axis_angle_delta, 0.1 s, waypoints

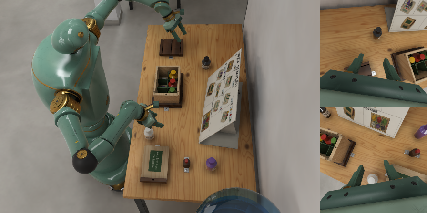R 459 -190 1011, 46 28 -85, 53 -85 1, 58. L 547 359 1022, 49 -23 -84, -42 -91 1, 58. Base. Camera 633 -940 2264, -11 55 -83, 99 8 -8

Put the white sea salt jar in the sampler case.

right position: -2.0 -0.8 -1.2; rotation: -0.03 0.05 1.00 12.5
left position: 0.0 0.0 -0.1
base: 0.0 0.0 0.0
